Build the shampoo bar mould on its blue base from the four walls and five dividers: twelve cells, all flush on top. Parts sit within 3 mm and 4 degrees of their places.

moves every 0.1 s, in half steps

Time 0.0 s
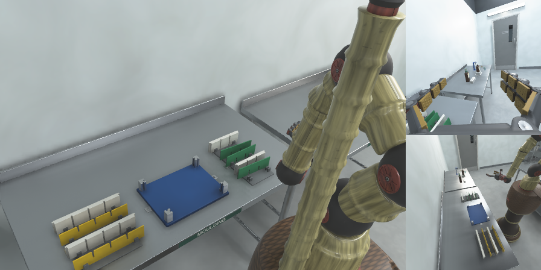C536 R612676503554506584583512446132e583573410

R501498497
B503501500
B511502500
B521504500
R498498505 B530506500
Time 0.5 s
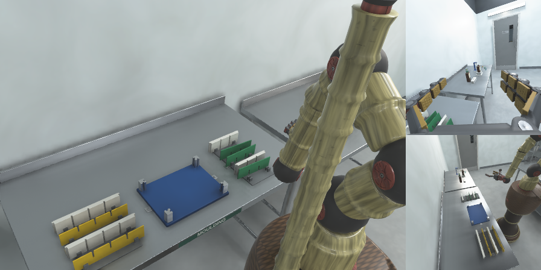C536 R609675506554506584583512446132e580574414

B535508500
B536508500
R499498498 B532507500
B526505500
B516503500
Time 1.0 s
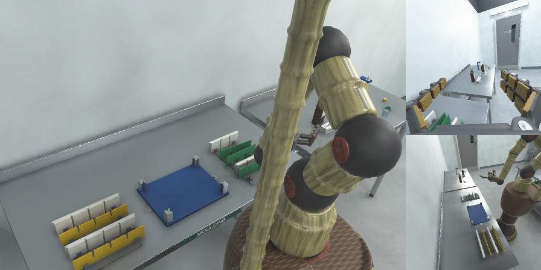C536 R597676521554506584583512446132e570573427

hold
hold
hold
hold
hold
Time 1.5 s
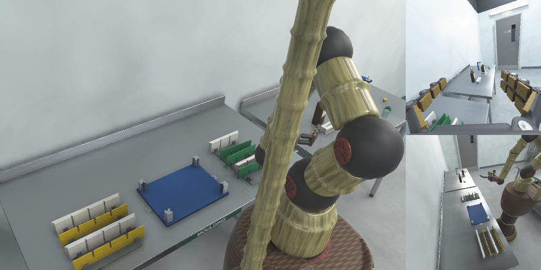C536 R598676520554506584583512446132e569573428

hold
hold
hold
R497502503498500501460
R489510514495502502460
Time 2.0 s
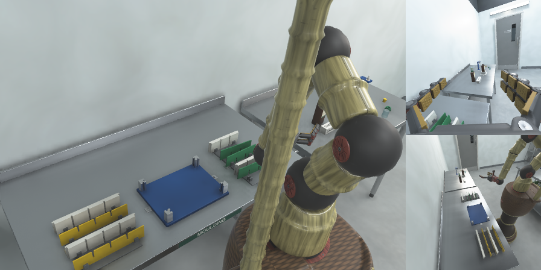C536 R597676521554507584583511446132e569574429

R472524535486504508460
R457536555479506512500
R444546569473506514460
R438552576471506518460
R436552577470506520460
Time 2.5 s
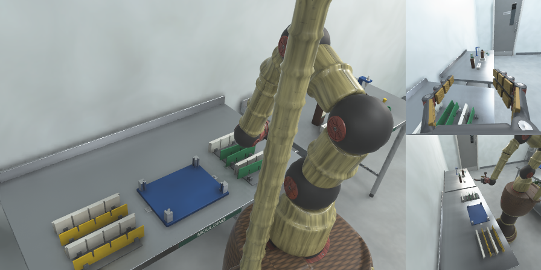C536 R583688538557530576578509438097e562574440

R437552575470508520460
R437552575472508519460
R436552577472508521464
R436552577472508521500
R436552577474508520500
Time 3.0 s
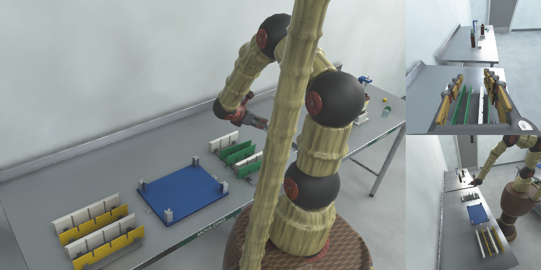C536 R566703559555558560571504430052e553578458

R436552577475508522500
R436550577476508524500
R435550575476508524500
R437550575478508523500
R444546569479508522500
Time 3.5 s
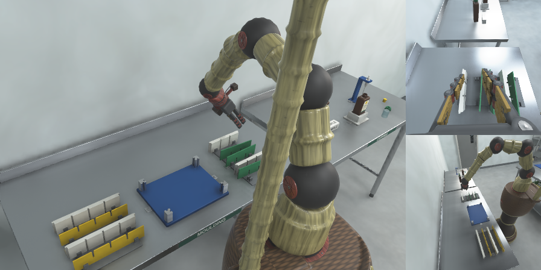C536 R548717579546579540564501423048e545588480

R450540560482508519500
R467528539489504514500
R483514521493502510500
hold
hold
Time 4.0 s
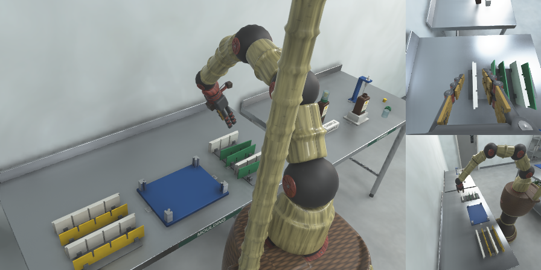C536 R542723587540586531561500421048e543596490

hold
hold
R500498500
hold
hold
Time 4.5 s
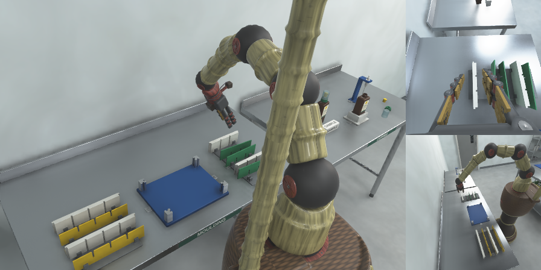C536 R541723588540586531561500421048e543596490

R503494497
hold
hold
hold
hold
R506506499500502500492
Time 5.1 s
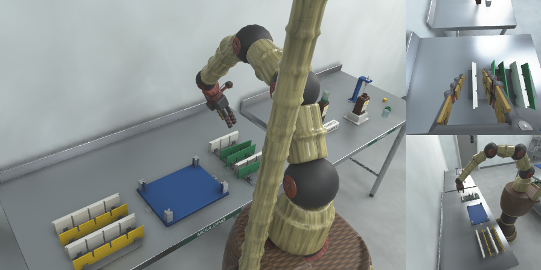C536 R542723587540586532561500421048e543596490

R511520500
R513546499
R510568498
R507582497502500499500
R504584498
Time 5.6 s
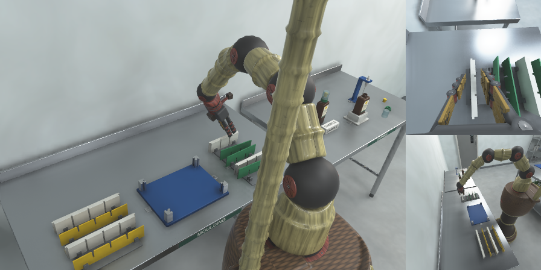C536 R544739588541586531560500420040e542605494

R500584496
R500576496500500500468
R500554496
R501530497503500501500
R501512497
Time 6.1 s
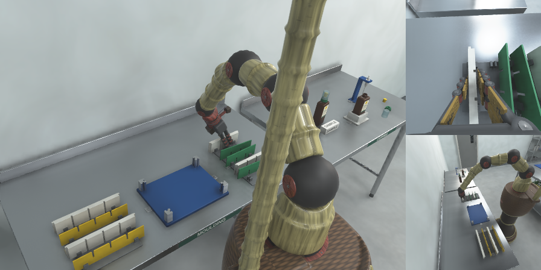C536 R544754588541586531560500420019e541618498

hold
hold
R503490497
R503472497
R504434498
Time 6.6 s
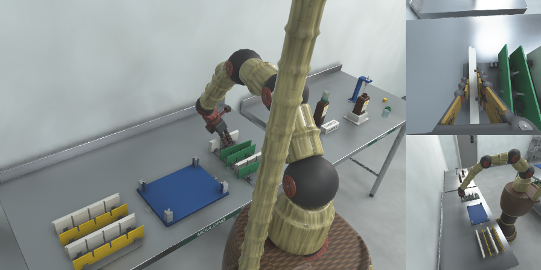C536 R544751588541586532560501420015e541617497

R500400496
R494390487498496501500
R484404474498490501500
R469438455499480498500
R454470437499470498500
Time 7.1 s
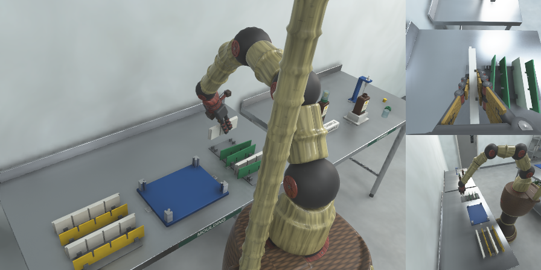C536 R539730581537586536569501427015e542597489

R445492422497464499500
R439492418498462501500
R440494415498462501500
R442496415496462502500
R443498414496462502500
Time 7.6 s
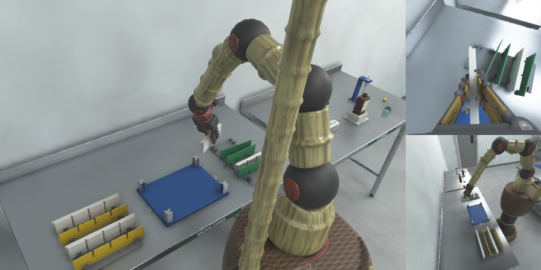C536 R523729560523586545589500455015e538587474

R442498416496460502500
R442498416498462501500
R442496416498462501500
R442496416498460501500
R442496416496460502500
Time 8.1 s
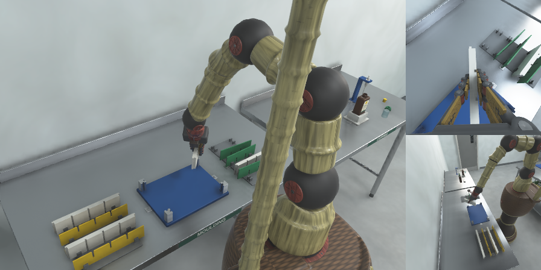C536 R507729538506586550599499489015e537582459

R444498416496462502500
R442498416496462502500
R442496416498460501500
R442496416498460501500
R442496416498460501500
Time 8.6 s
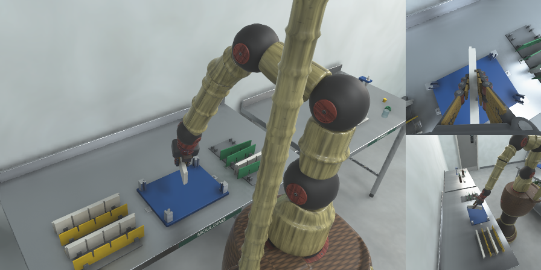C536 R492730515489587548597499524015e537580445

R441496417496460502500
R441500417496460502500
R443506418498462501500
R450514428498466501500
R458522440498470501500
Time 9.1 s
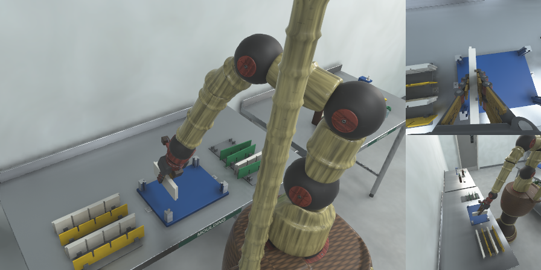C536 R477732494475588540584499554015e538582434

R474528461498480501500
R487526482498490501500
R498516495
R502506499
R504500498501500502500
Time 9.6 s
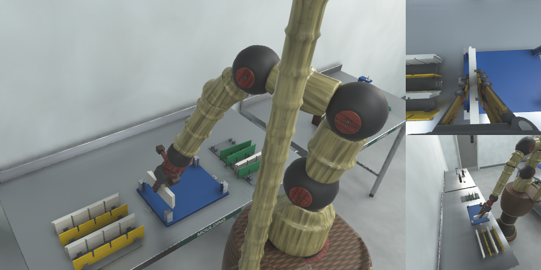C536 R474738491472588538580500560015e537588432

hold
R502494499
hold
hold
hold
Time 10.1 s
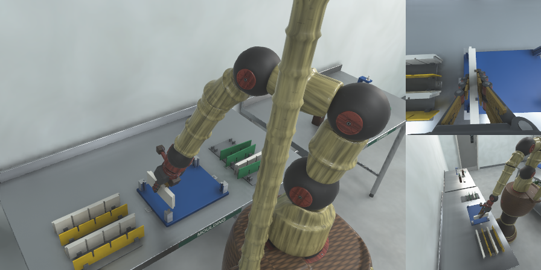C536 R474738491471588538580500560015e538588432

hold
hold
R504496498
hold
R504496498
R505496498
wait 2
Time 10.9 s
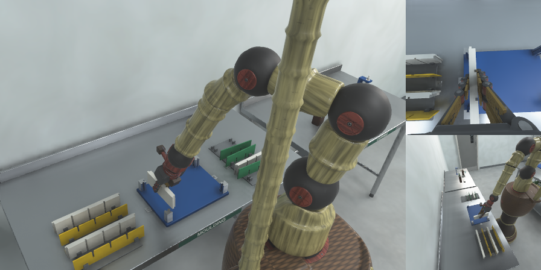C536 R474738490471588538580500560015e538588432

hold
R498496501
R494498501
R486498502
R483496501503500501500
R485496500
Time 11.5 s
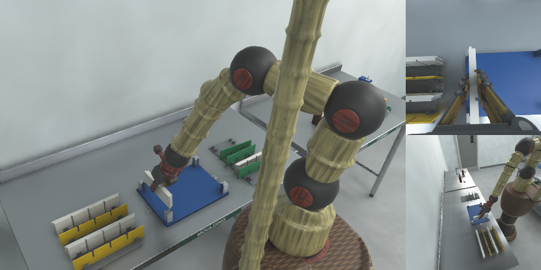C536 R471738491471588538580500560015e536588433

R489496500
R496496500501500502500
hold
hold
hold
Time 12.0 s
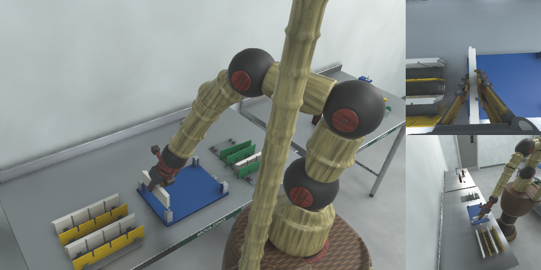C536 R469738491471587539580500560015e535589432

hold
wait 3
R502496499
hold
R502498499
R502502499
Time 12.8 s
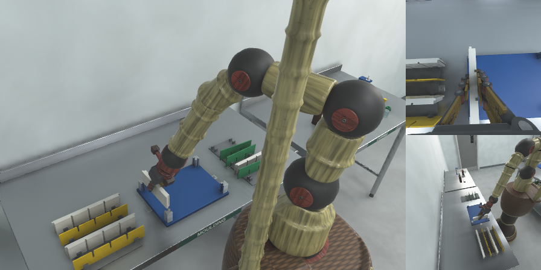C536 R469739491471587539580500560015e535589433

R502504499
R502504499
R503502501
R501502502
R503506501
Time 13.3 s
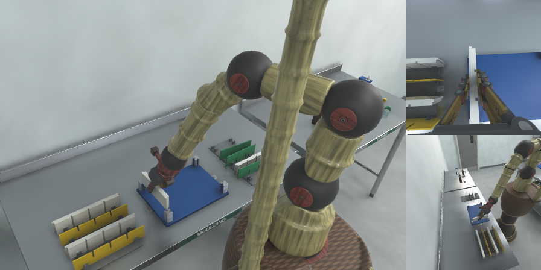C536 R469741492471587539580500560015e534591433

R502512499
R504518498503500503500
R505524496504500505500e499532498
R505526496503500503500
R505526496503500501500
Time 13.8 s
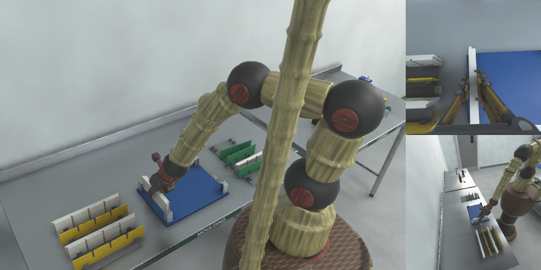C536 R469747491469586541580500560015e534598432

R505524498
R505516498501500502500
R505510498
R505506498
Re487504510
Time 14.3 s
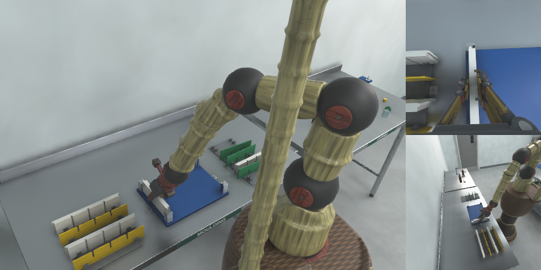C536 R469752491469585542580500560015e533602433

R504498498
hold
hold
R504498498500500500511
hold
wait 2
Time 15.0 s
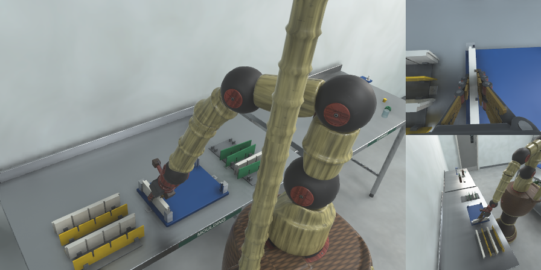C536 R469752491469585542580500560015e532601434

hold
hold
hold
hold
hold
hold
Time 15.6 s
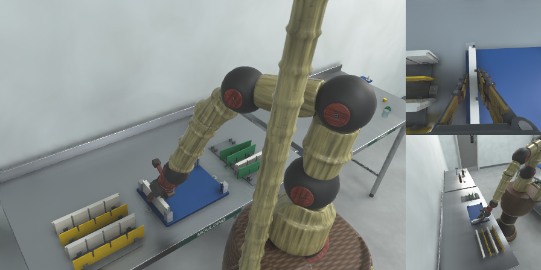C536 R469752491469585542580500560026e532601434

R504482498
R504460498500500500497
R503426503
R509410505498504501500
R526428514497512499500
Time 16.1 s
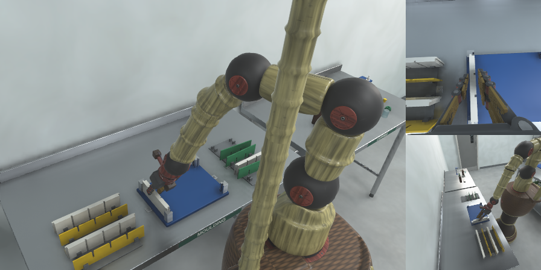C536 R470740491469585542580500559024e534590433

R544464524494518496500
R565492537491526495500
R578500546489534496500
R588506548487538495500
R589504547487538495500
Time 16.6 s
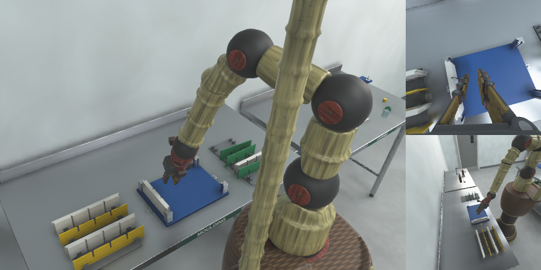C536 R486736501482590541592501538024e534581442

R589504547488538497500
R589506547488538497500
R588506548488540497500
R588506548488538499500
R587506546488538499500
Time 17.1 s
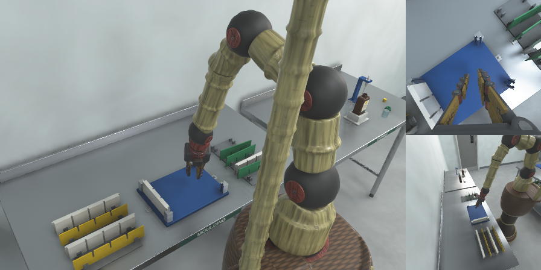C536 R508738514496594533600502505024e535576459

R587506546488538499500
R587504546489538500500
R587506546489538500500
R582504544490536502500
R575506540490532502500
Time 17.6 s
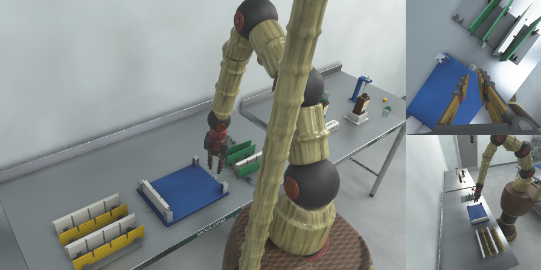C536 R530740527504597522596502471024e541574480

R571502540490530502500
R571502540491530504500
R572502542494532505500
R578500546494534505500
R581500547492536506500
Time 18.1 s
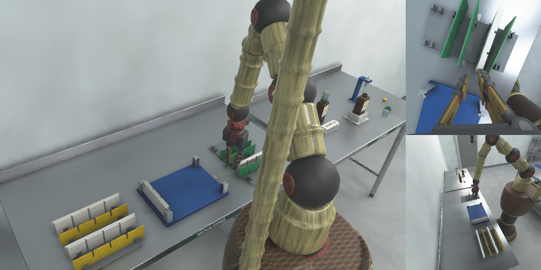C536 R549742538505599512584502445024e555576492

R582502551490538507500
R579506548490536507500
R570506543494532507500
R557506534496526506500
R536502521497516503500
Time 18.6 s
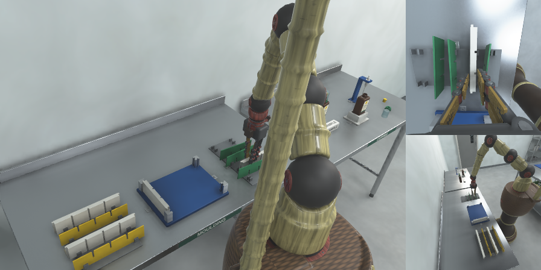C536 R568744550501600503563502423024e570582498

R517496508500508500500
R504494498
hold
R498496496500500500500
hold
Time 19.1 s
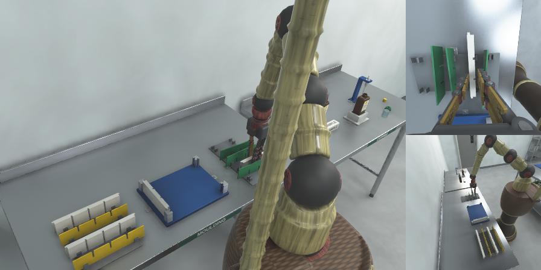C536 R570744551500600502560502420024e572583499

hold
hold
hold
R496494495
hold
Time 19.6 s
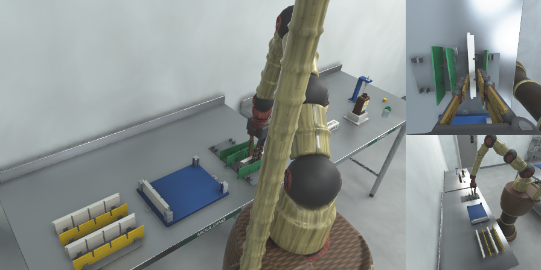C536 R570744551500600502560501420024e572583499

hold
hold
hold
R498496496
hold
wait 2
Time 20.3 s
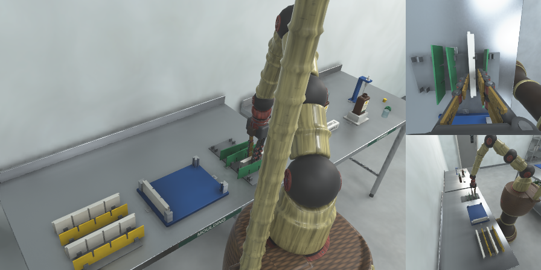C536 R570744551500600502560501420024e572583499

R505502502
R513508509
R520524515497500499500
R521538517
R513548509
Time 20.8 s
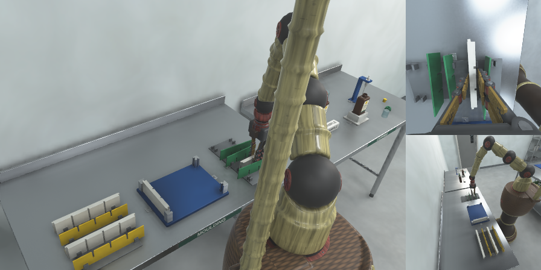C536 R574750554501600500560500420024e574588502

R503544503500500500484
R499530498
R497532499
R495530504
hold
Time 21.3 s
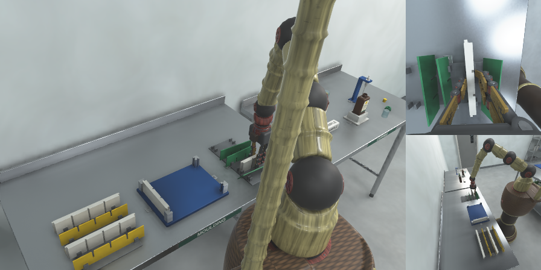C536 R575753553503600500559498420027e574593505

hold
hold
hold
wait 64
R491520509502496505511
hold
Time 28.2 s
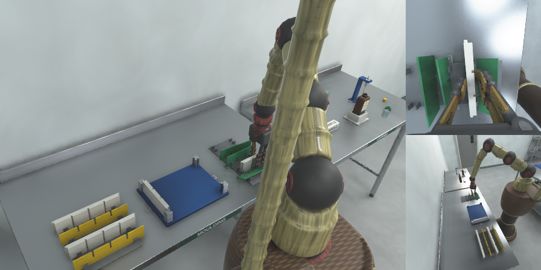C536 R575754553503600500559498419027e574593505

hold
hold
hold
hold
hold
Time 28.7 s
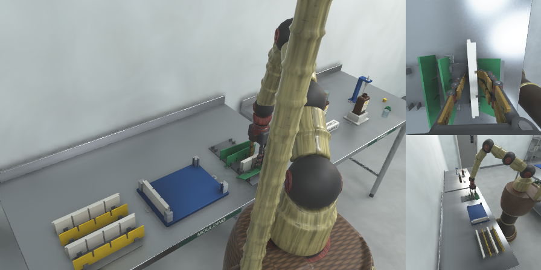C536 R575754554502600499560498420042e574594505

hold
hold
R495508502503498503505
hold
hold
